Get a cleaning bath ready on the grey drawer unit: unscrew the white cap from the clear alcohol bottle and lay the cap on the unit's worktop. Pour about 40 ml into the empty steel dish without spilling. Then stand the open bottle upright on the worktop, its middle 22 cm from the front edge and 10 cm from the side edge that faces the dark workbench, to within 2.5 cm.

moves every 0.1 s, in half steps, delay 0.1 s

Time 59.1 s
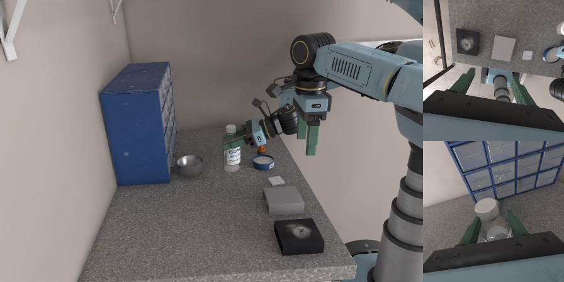C525 R499609480406534508509500600056e573587547 L544588424500600500504500600071e586545363

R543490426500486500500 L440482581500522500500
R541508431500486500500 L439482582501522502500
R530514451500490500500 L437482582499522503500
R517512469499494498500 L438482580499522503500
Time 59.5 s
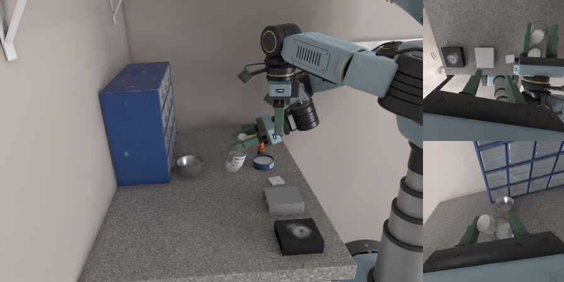C525 R508605466406534499499499600058e571586540 L531584441501600500520499598050e577543383

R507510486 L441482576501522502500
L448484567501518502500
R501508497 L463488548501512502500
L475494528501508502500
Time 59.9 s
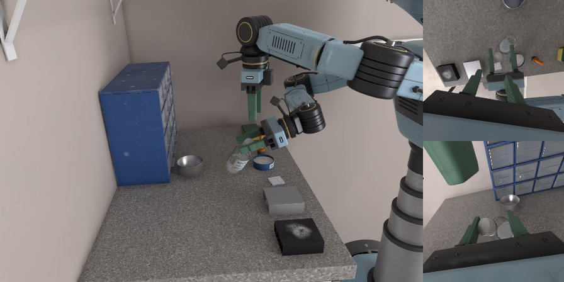C525 R510605462406533498497498600055e571587538 L520580458501600500535500594050e574541409

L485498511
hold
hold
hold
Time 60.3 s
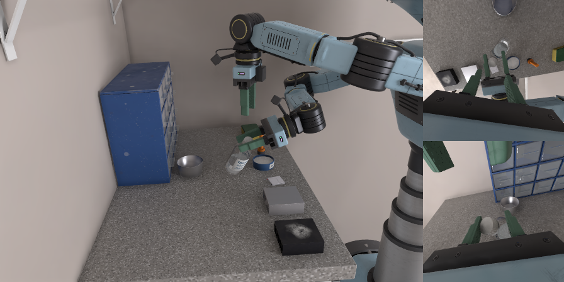C525 R510604462405532498497497600049e571586538 L517580462500600500539500592050e575541418

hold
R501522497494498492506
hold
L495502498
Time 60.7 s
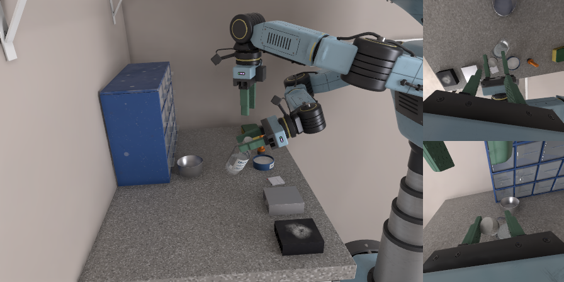C525 R510604462405531498496496600049e571586538 L517579462500600500539500592050e575541417

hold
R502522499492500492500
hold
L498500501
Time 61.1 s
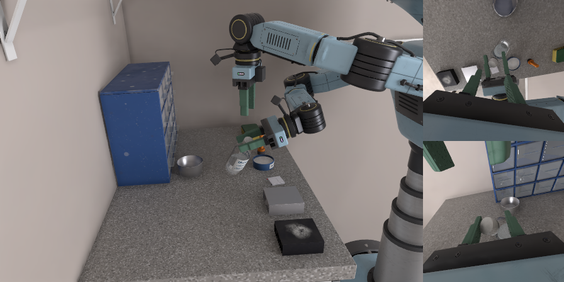C525 R510604462405531498496497600049e571586538 L516580461500600500538500592050e575541418

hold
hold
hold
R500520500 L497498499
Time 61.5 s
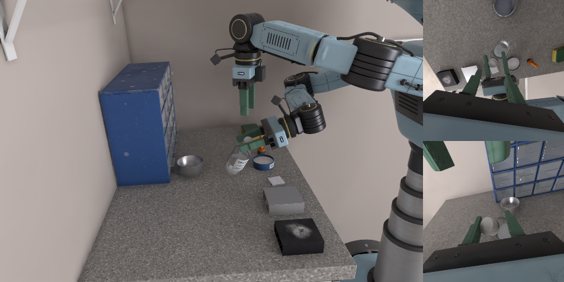C525 R510604462405531497496497600049e571586538 L516579462500600500538500592050e575541418

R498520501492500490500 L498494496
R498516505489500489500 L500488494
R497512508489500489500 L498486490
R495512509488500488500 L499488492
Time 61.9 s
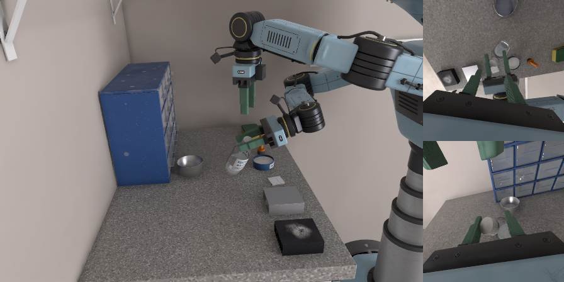C525 R509603463405532497496499600048e571586539 L516578461500600500538500592050e575540418

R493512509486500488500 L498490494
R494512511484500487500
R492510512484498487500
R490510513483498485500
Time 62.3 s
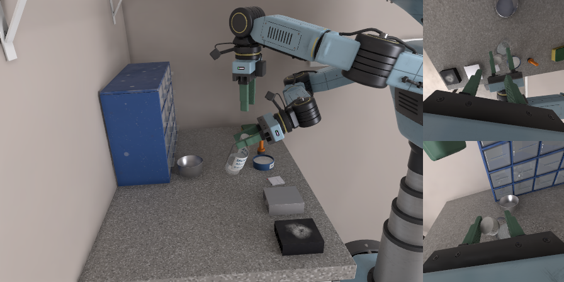C525 R508603465407536495497506600048e572586542 L516576460500600500538500592050e575539417

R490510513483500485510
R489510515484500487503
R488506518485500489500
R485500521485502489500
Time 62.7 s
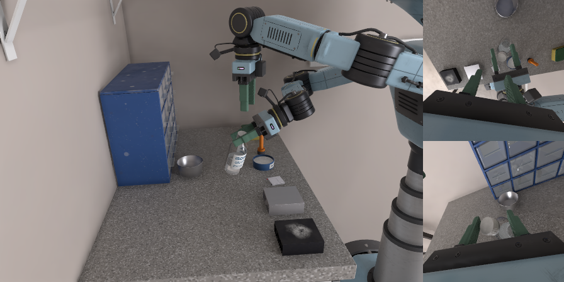C525 R506603468410543490497516599055e573586546 L516576460500600500538500592050e575539417

R485502521485502491500
R484504524488500492500
R483506527491500495500
R485506521
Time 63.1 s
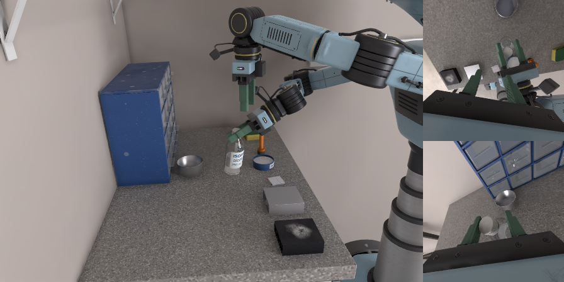C525 R503603473413548486499526597051e574586551 L516576460500600500538500592050e575539417

R489504515497500499500
R493504509
R496504506
R497502503
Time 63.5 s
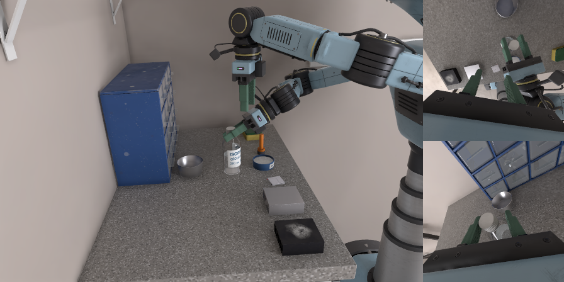C525 R500604476414548485499529596051e575586554 L516576460500600500538500592050e575539417

hold
hold
hold
hold
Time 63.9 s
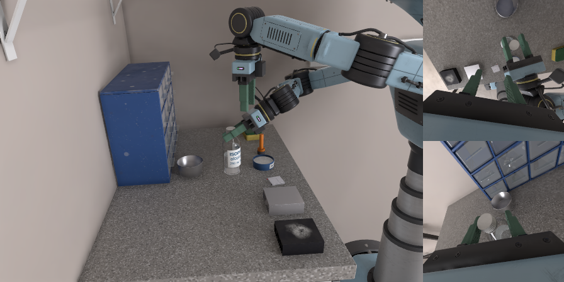C525 R500605477414548485499529596051e575586554 L516576460500600500538500592050e575539417

L503500501
hold
L502500499
hold
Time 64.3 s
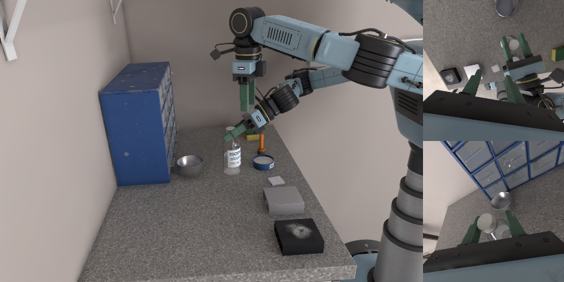C525 R500605477414548485499528596051e575586554 L516576460500600500539500592050e575539417

hold
hold
R501500502500500500534
hold
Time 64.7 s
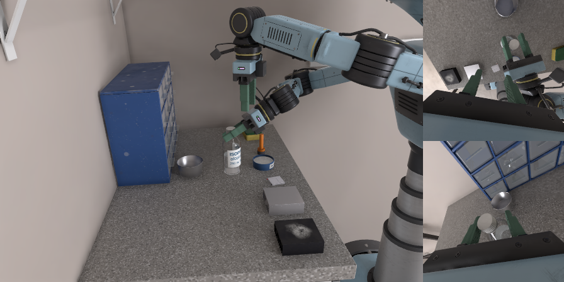C525 R500605477414548485499529596051e575586554 L517576460500600500538500592050e575539417

hold
hold
hold
hold
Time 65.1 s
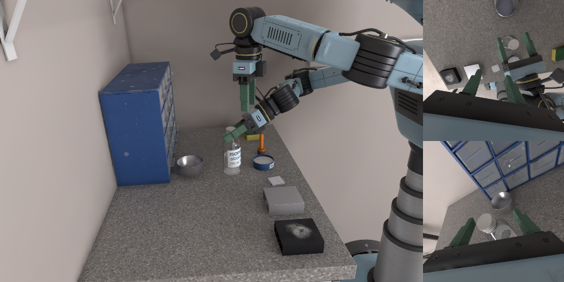C525 R500605477414548485499529596085e575586554 L517576460500600500538500592050e575539417

R500502500503500501500
R500506500505500502500
R497512499509502505503
R497520499515504509500
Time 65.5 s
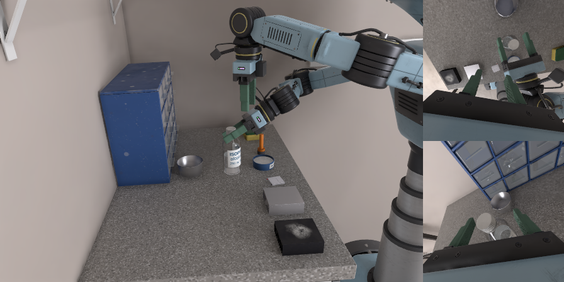C525 R500605477413548486499527596085e575587554 L517576460500600500538500592050e575539417

R497528499520504511500
R496536502523504514500
R496540502523504514496
R497540499521504513500
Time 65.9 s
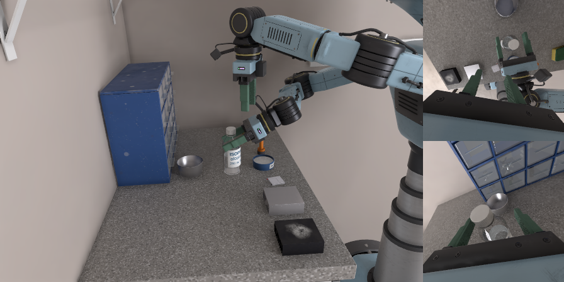C525 R499611477409542495501513599088e575589550 L517576460500600500538500592050e575539417

R497532499517504510497
R499524498511502506500
R499516498
R500506500503500501500
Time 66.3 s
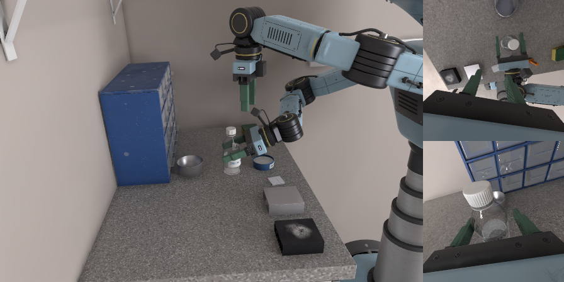C525 R499618477406535502503500600082e575592546 L516576460500600500538500592050e575539417

R500500500e497492499
hold
R500500500498500501462
hold
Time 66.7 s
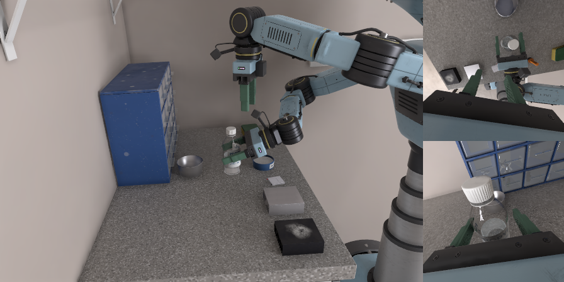C525 R498619477406534503503499600082e575592545 L517576460500600500539500592050e575539416

hold
hold
hold
hold
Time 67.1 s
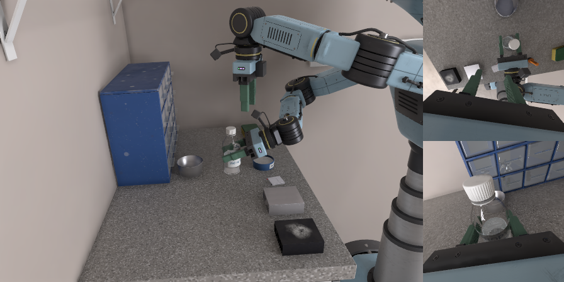C525 R499619477406534502503500600054e575592545 L517576460500600500538500592050e575539416

hold
hold
R500490500 L501500502
R500476500 L501502502
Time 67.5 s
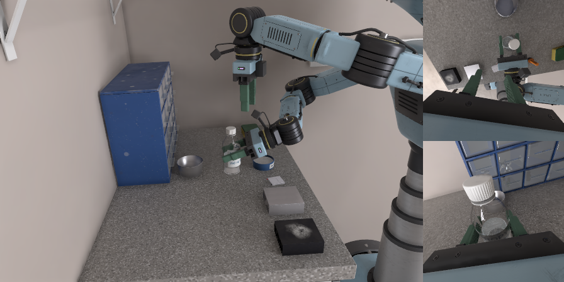C525 R499619477406534502503500600054e575592545 L517576460500600500538500592050e575539416

R499454498 L499506503
R502438495 L499508503
R520442475500498500500 L500510506500502500500
R538458452502494499500 L500510506
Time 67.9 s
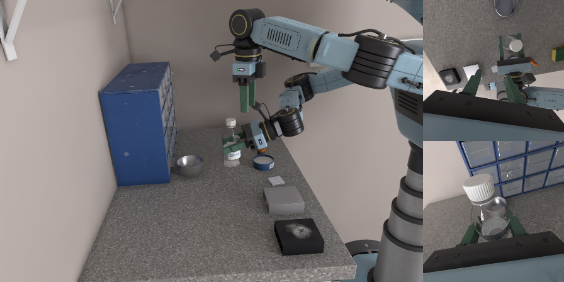C525 R499612476406534502502500600054e574588546 L516577460500600500538500592050e575540417

R547484442500492500500 L500510504
R542504446500492500500 L500510504
R532512461
R521508476500498500500 L501504502
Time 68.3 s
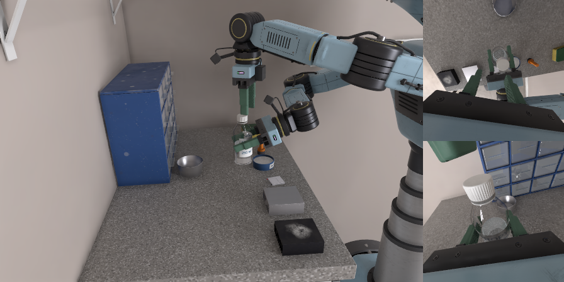C525 R508606465406535498497500600054e572588540 L516579461500600500539500592050e575541417

R509502490500498500500
R503500497
hold
hold
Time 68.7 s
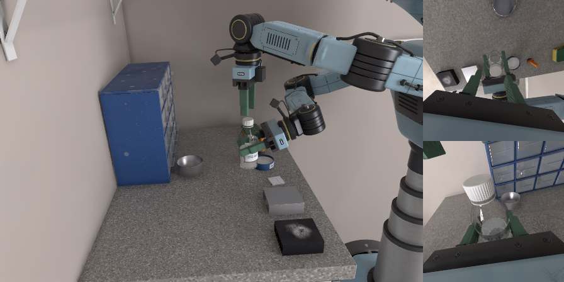C525 R510607462406535496496499600054e572589538 L516580462500600500539500592050e575541417

L500510504
L500520506
L501532508
L500534506
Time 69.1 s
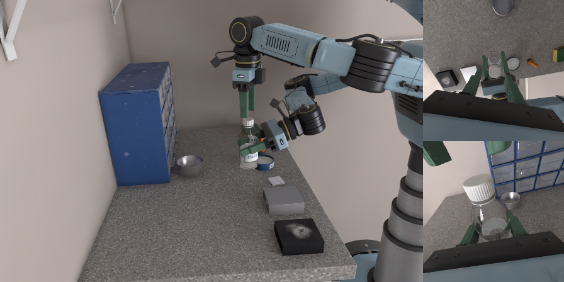C525 R510607462406535496496500600054e572589538 L517582463500600500539500592050e574542417

L499528503
L500520500
hold
L500502500
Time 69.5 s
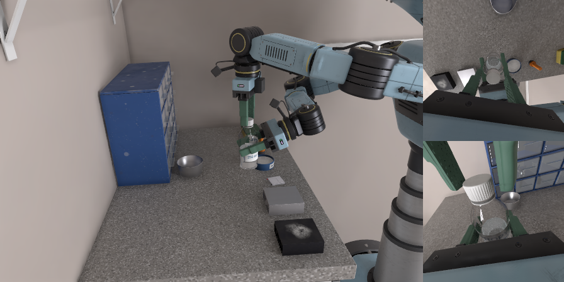C525 R510607462406535496496500600054e572589538 L516588463500600500539500592050e573545416

hold
L501500502500500500468
hold
hold
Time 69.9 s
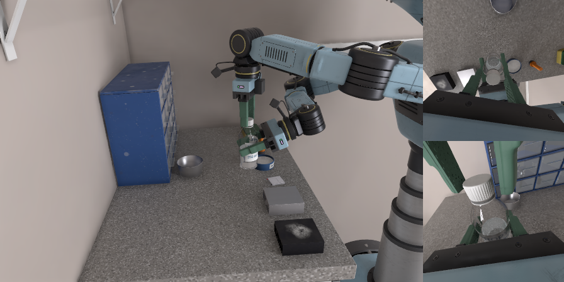C525 R510607462406535496496500600054e572589538 L516588463500600500539500592046e573545416

hold
hold
hold
hold
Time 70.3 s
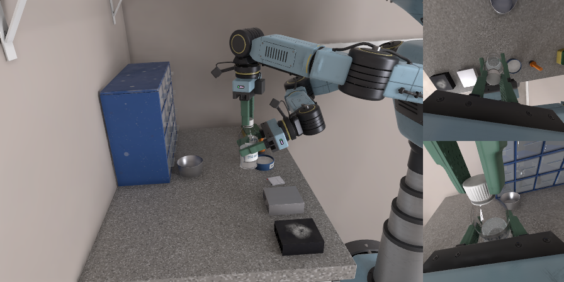C525 R510607462406535496496500600054e572589538 L516588463500600500539500592028e573545416

hold
L500500500500474500500
L500500500500444500500
L501500502500416500500
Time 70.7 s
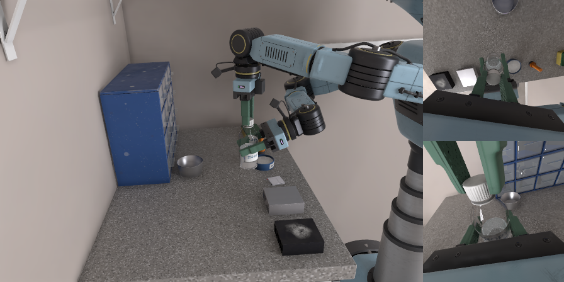C525 R510607462406535495495500600054e572589539 L516588463500600500533500594028e573545416

L500498500500396500500
L500498500500388500500
L500500500500388500500
L501500502500390500500
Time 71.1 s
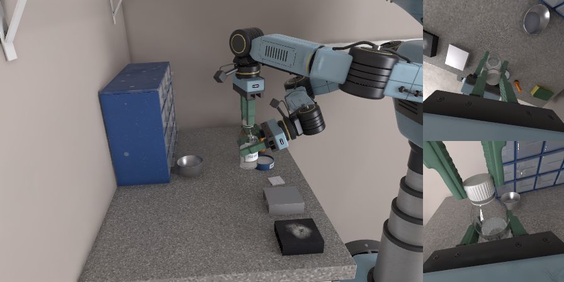C525 R510607462406535496496500600054e572589538 L516588463500600500473500596028e574545416

L501498502501390502500
L501498502501390502500
L500500500500390500500
L498500501500390500500
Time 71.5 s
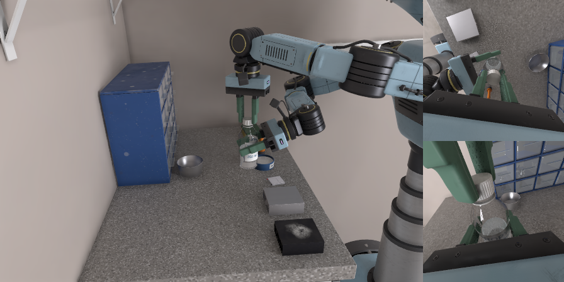C525 R510607462406534496496500600054e572589538 L517588463500600499406500535028e574544416

L499498503501390502500
L501498502501390502500
L500500500501390502500
L498500501501390502500
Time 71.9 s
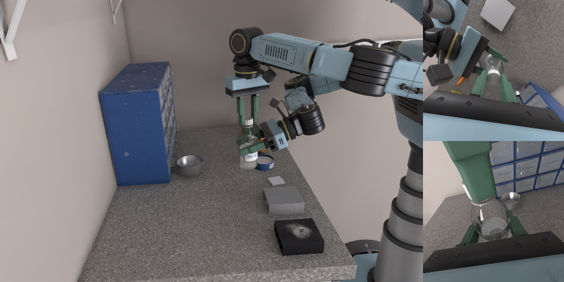C525 R510607462406535496496500600054e572589538 L517588463501600500411500454028e574544417

L498500501501390502500e502488499
L498498501499390503500
L498498501499390503500
L498500501499390503500
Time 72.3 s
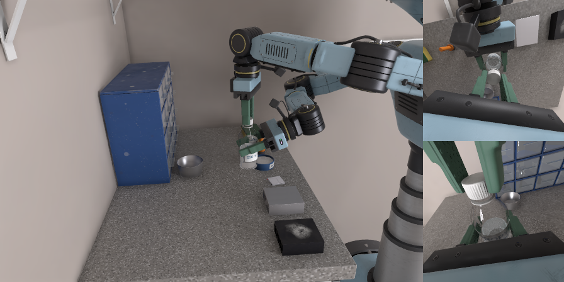C525 R510607462406535496496500600054e572589538 L517588463501600500464500407028e574542417

L498500501501390502500
L498500501501390502500
L499498498498390501500
L499498498498390501500
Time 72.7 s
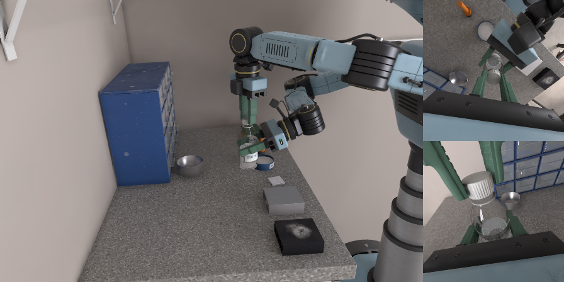C525 R510607462406535496496500600054e572589538 L517588464500600500554500416028e574541417

L499498498498390501500
L499500498498390501500
L500498500498396501500
L500488500500436500500
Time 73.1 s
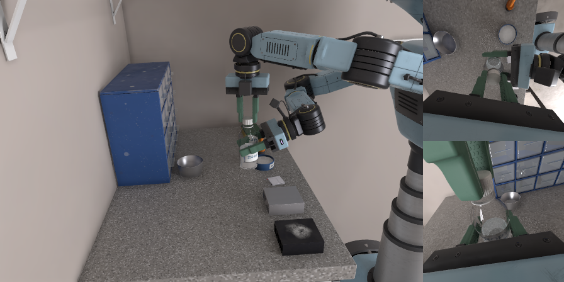C525 R510607462406535496496500600054e572589538 L517587463500600500596500473028e575540417

L500480500500478500500
L500484500
L501494502500500500500
hold
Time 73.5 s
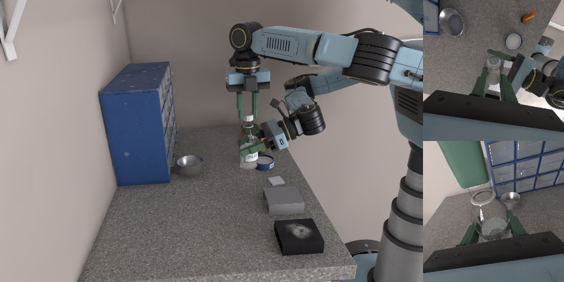C525 R510607462406535496496500600054e572589538 L516584463500600500599500512028e575539418

L500500500
L500498500
L500490500
L500482500
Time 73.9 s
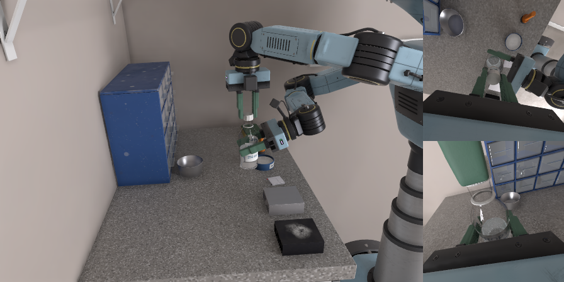C525 R510607462406535496496500600054e572589538 L516584463500600500599500512028e575539418

R496500500497500499500 L500478500
R491500499494500496500 L501480497
R486502497488500492500 L499492487500504500500
R479502496485498489500 L497504471500512500500
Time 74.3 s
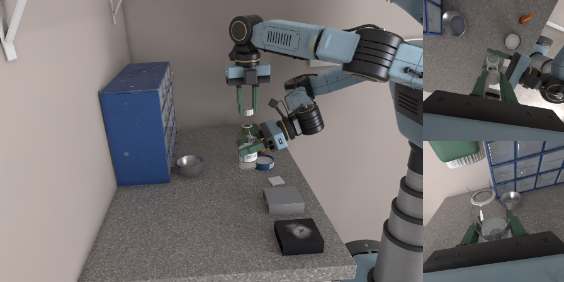C525 R509607462407536496496502600054e572589538 L517580463500600500599500512028e576537420

R470504495479498485500 L493520447500522500500
R464504496473498481500 L490530424500530500500
R458504493467498477500 L488534408502536499500
R456504492464498476500 L490538402502540499500
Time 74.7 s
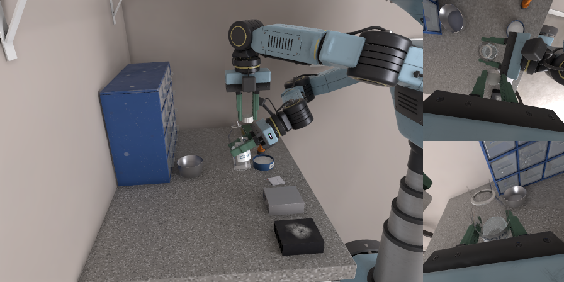C525 R503608461411545488496518598054e572589539 L515584452500600500600500497028e575538408

R456504492464498476500 L490542402500542500500
R456504492464496476500 L489550410500544500500
R458506492464496476500 L491570437499550498500
R458508492466498475500 L495590463498556501500
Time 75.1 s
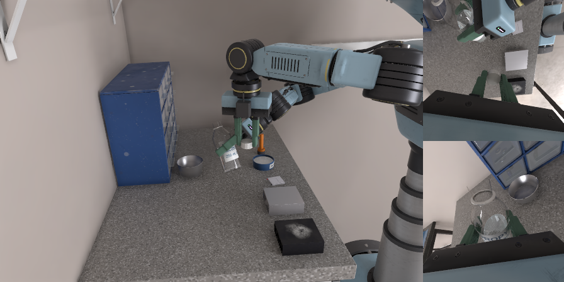C525 R493609459421555472500545590054e572589539 L512593431500600501594500465028e575542390

R460510493466498475500 L498604484498556501500
R466512492465498478500 L500606496500554500500
R474520494467498479500 L500604500500542500500
R481524495470498480500 L500596500501530502500
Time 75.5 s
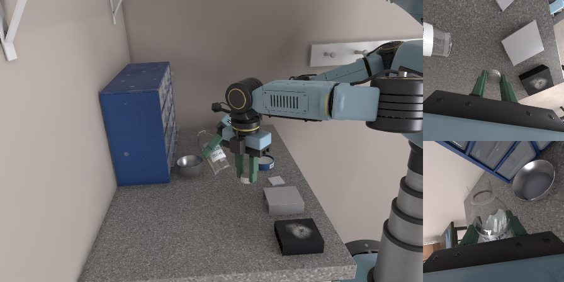C525 R484612457433559456509566575054e572589536 L512615426501600500571499430028e574554386

R487522495476498484500 L500576500501516502500
R494522496482498488500 L500554500
R499516498487500490500 L500534500500500500500
R498508501491500495500 L500520500500500500515
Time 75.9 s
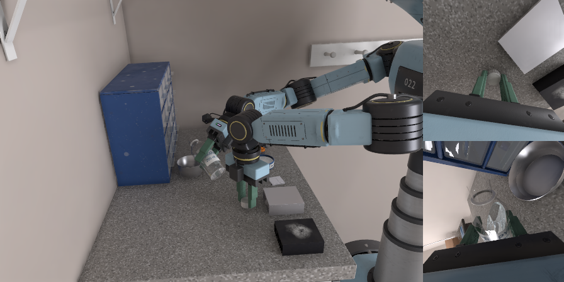C525 R481617456441558444517577562054e572591533 L512632426500600500561500421028e574563386

R497502499
R500502500 L501502502
hold
hold
